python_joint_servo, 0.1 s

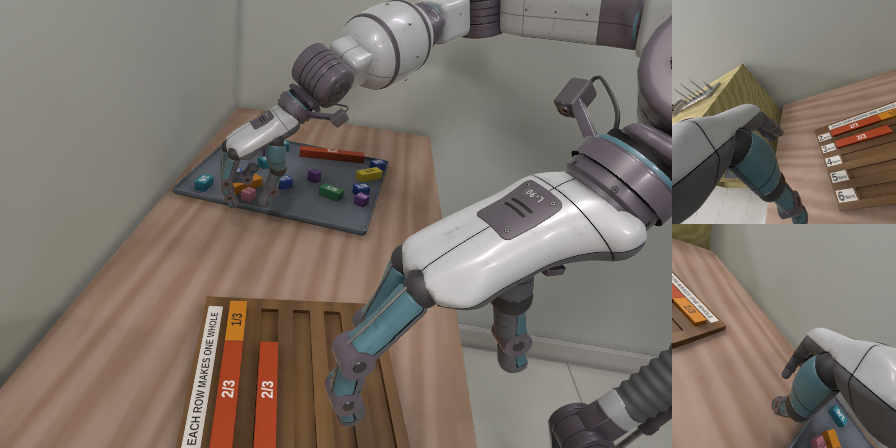R joints 100 63 -93 100 57 -42 38, 777 -340 83, 4 0 -100, 97 23 4, 20, tips 21 30 153, 22 86 154, 9 54 93. L joints 83 57 -51 128 48 -96 66, 650 233 261, 0 -1 -100, -98 -18 0, 119, tips 22 14 152, 30 -130 154, 6 -130 154. Torso joints 469. Base. Camera 799 489 543, -19 -84 -51, -98 15 13
right.servo_j([1.753, 1.106, -1.621, 1.751, 0.996, -0.741, 0.662])
right.gripper.move(0.020)
right.move_thumb(0.021, 0.030, 0.153)
right.move_index(0.022, 0.086, 0.154)
right.move_middle(0.009, 0.054, 0.093)
left.servo_j([1.442, 0.990, -0.891, 2.234, 0.836, -1.680, 1.160])
left.gripper.move(0.119)
left.move_thumb(0.022, 0.014, 0.152)
left.move_index(0.030, -0.130, 0.154)
left.move_middle(0.006, -0.130, 0.154)
torso.move(0.469)
base.move(0.000, 0.000, 0.000)

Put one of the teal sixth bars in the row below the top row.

right.servo_j([1.769, 1.159, -1.637, 1.673, 1.173, -0.666, 0.426])
right.move_middle(0.008, 0.054, 0.093)
